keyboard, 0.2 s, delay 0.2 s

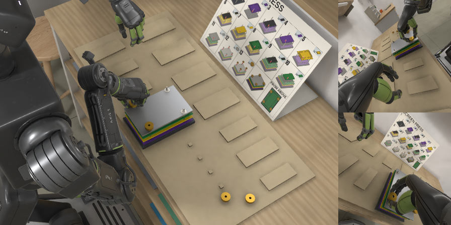R -115 1096 820, 0 100 1, 89 0 45, 17, tips 15 31 124, 24 64 125, 7 62 125, -10 43 56, -22 42 51. L -135 1063 1061, 1 100 0, -72 1 70, 30, tips 15 -25 125, 24 -69 126, 6 -70 126, -10 -40 66, -21 -39 60. Base. Camera 1191, 0 81 58, 100 0 0

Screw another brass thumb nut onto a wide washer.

R> x14 thumb -4 -20 8 index 3 10 4 middle 1 9 4 L> x1
